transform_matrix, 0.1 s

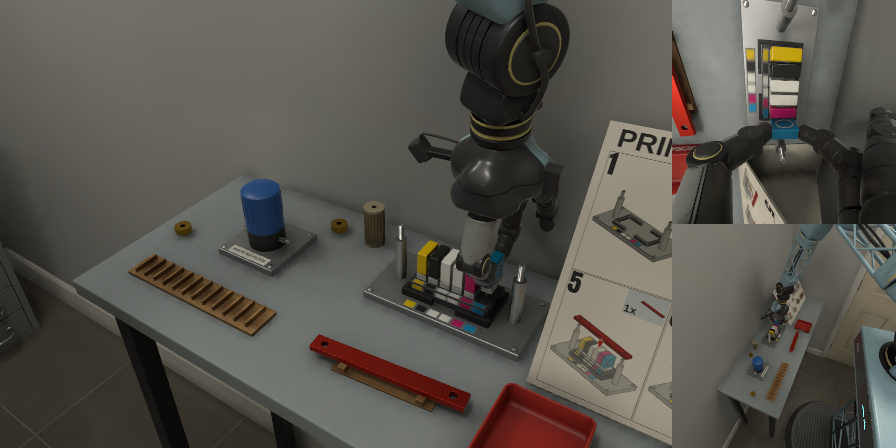R 549 -487 96, 14 -2 -99, 98 -13 14, 27, tips 0 -25 175, 30 107 171, 0 26 177, -30 95 176. Camera -22 -605 536, 71 42 -56, 47 -88 -6
matrix: 0.130 0.981 0.142 0.549 0.992 -0.128 -0.018 -0.487 0.000 0.143 -0.990 0.096; gripper: 0.027; thumb: 0.000 -0.025 0.175; index: 0.030 0.107 0.171; middle: 0.000 0.026 0.177; ring: -0.030 0.095 0.176

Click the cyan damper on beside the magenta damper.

matrix: 0.130 0.983 0.131 0.549 0.992 -0.129 -0.018 -0.483 -0.001 0.132 -0.991 0.091; gripper: 0.013; thumb: 0.000 -0.002 0.166; index: 0.030 0.108 0.171; middle: 0.000 -0.011 0.161
